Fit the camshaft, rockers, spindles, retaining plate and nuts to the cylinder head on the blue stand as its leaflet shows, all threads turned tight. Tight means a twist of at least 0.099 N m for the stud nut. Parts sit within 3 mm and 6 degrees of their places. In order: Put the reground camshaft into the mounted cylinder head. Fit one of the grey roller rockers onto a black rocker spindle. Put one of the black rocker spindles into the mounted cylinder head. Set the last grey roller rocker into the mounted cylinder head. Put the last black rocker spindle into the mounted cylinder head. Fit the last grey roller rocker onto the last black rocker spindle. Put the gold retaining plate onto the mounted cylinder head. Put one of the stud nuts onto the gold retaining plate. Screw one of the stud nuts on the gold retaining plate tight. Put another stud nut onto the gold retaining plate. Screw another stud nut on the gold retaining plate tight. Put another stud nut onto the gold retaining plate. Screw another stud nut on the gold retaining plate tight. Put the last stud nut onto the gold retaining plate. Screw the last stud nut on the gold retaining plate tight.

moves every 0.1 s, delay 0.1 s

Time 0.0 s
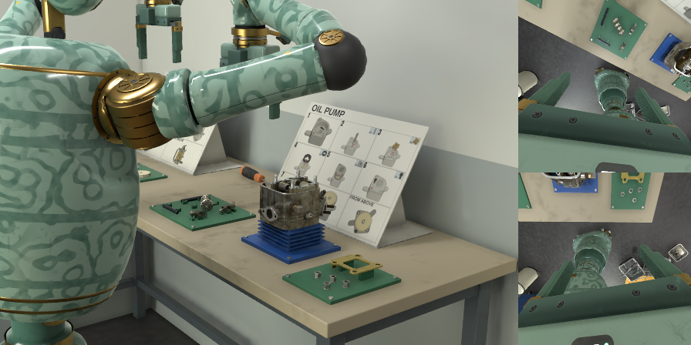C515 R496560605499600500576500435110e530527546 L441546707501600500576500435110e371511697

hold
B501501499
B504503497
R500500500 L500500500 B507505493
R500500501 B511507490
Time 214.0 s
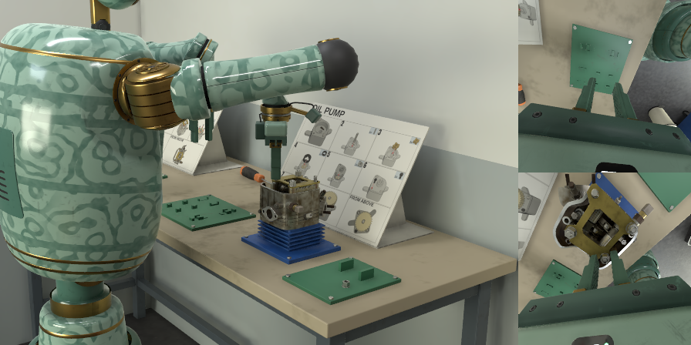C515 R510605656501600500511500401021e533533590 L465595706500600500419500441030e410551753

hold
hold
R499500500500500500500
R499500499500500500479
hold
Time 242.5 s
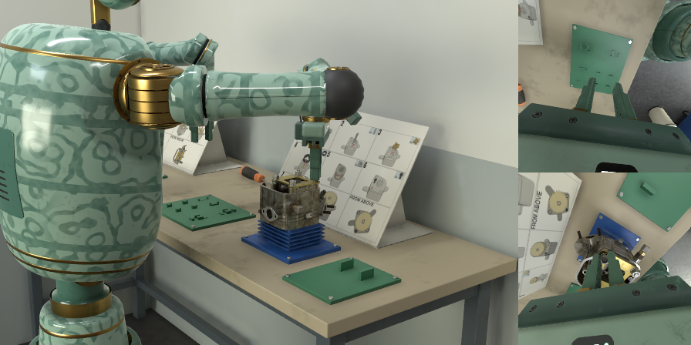C515 R532605653500600500460501408012e535546581 L465595707500600500419500441030e410551753

R499500499500552501500
R499500499500552501500e500513500
R499500499501551500500
R499500499501552500500
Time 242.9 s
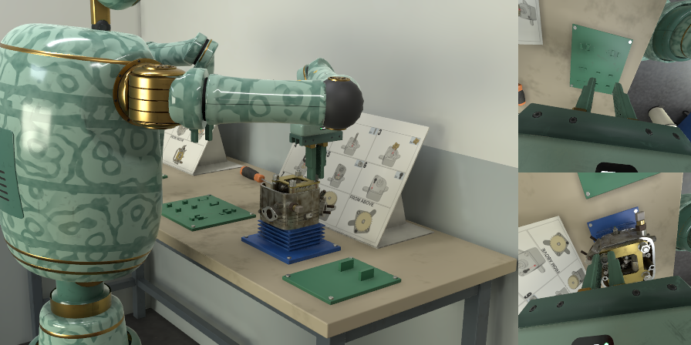C515 R532605653500600500406501465012e535551581 L465596707500600500419500441030e410551753

R499500499500552501500
R499500499500552501500
R499500499501552501500
R499500499501552501500e498515501
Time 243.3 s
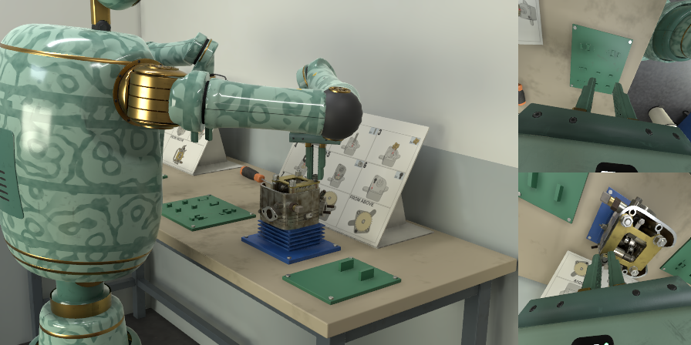C515 R532605653500600501414500551012e534556581 L465595707500600500419500441030e410551753

R499500499500552501500
R499500499500552501500
R499500499500552501500
R499500499500552501500
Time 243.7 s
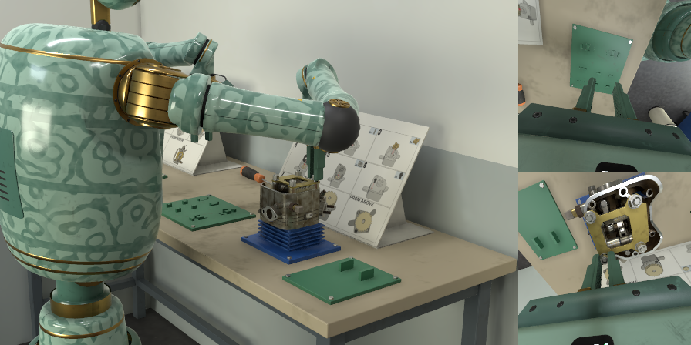C515 R532605653500600500476500597012e533561582 L465596707500600500419500441030e410551753

R499500499500551501500e499503501
R499500499500552501500
R499500499500552501500e500500500
R499500499500552501500e501497499
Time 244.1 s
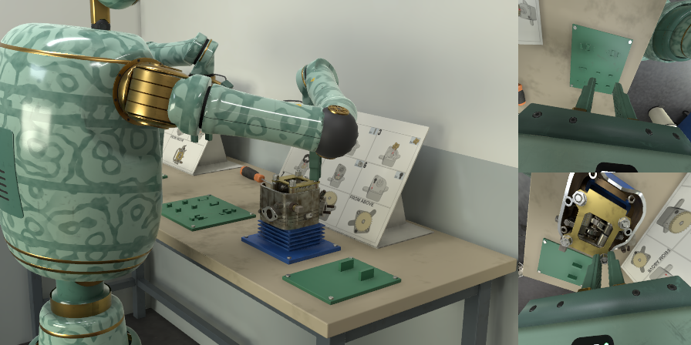C515 R532605653500600501553499585012e533563582 L465596706500600500419500441030e410551753

R499500499500551501500
R499500499500552501500e500501500
R499500499500552501500e500498499
R499500499500552500500e500500499
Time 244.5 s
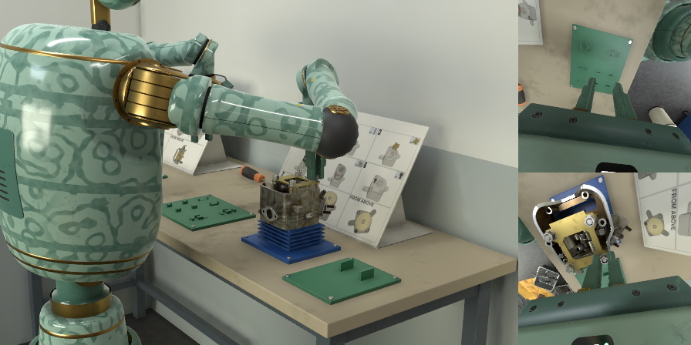C515 R532605653500600500598500522012e533563582 L465595706500600500419500441030e410551753

R499500499500548500500
R499500499500538501500
R499500499500525501500
R498500499500511500500
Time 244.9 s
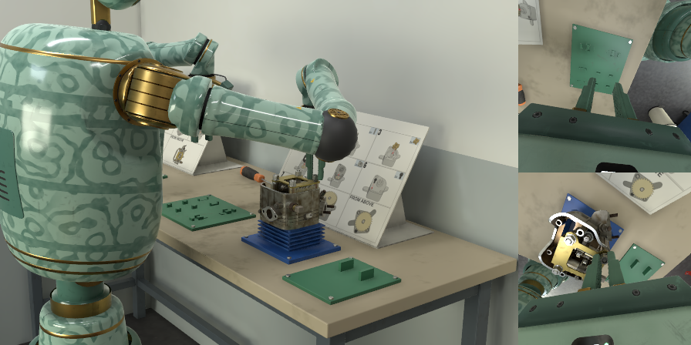C515 R532605653501600500596500473012e532565583 L465595707500600500419500441030e410551753

R498500499500503500500
hold
hold
R499499499500500500500
hold
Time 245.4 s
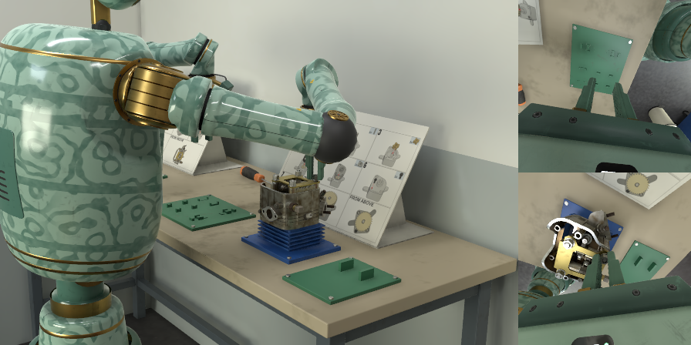C515 R532605653501600500596499471012e532565583 L465595707500600500419500441030e410551753

hold
hold
R499499499500499500510
R499499499500499500509
hold
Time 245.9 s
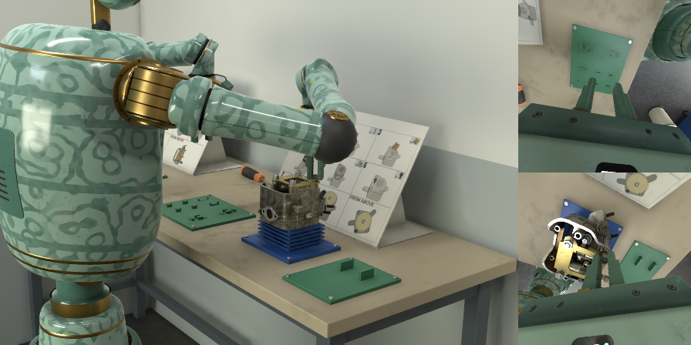C515 R532605653501600500596499471022e532565583 L465595707500600500419500441030e410551753

hold
R500500500500497500500
R499500500500487500500
R499500500500475500500
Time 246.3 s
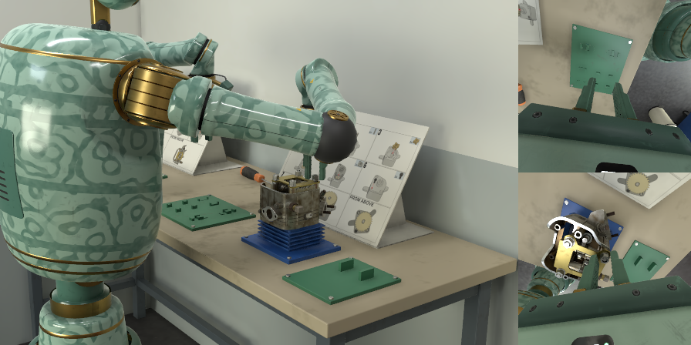C515 R532605653500600500598500479021e533565583 L465595706500600500419500441030e410551753

R500499499500461500500
R500498499500452500500
R500498500500449499500
R499499500500448499500
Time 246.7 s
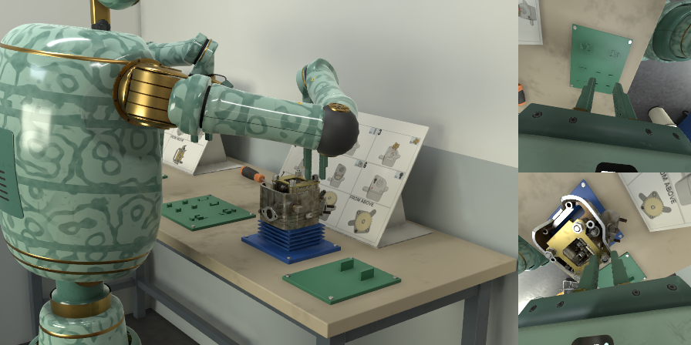C515 R532605653500600500593500536021e534560582 L465595706500600500419500441030e410551753

R499499500499447499500
R500499500499448500500
R500499500500448500500
R500499499500448500500
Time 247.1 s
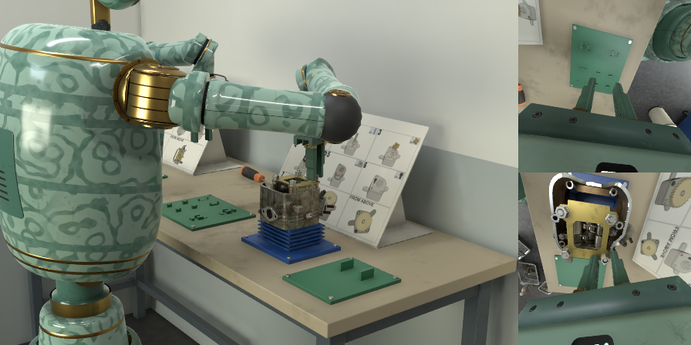C515 R532605653500600500538500592021e534554582 L465595706500600500419500441030e410551753

R499500499500448499500
R499500500500448499500
R500499500500448500500
R500499500500448500500
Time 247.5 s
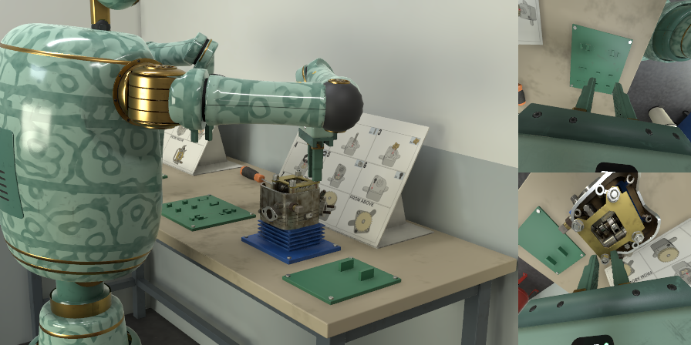C515 R532605653500600500460500591021e535549581 L465595706500600500419500441030e410551753

R500499499500448499500
R499499499500448499500
R499499500500447500500
R500500500499447500500
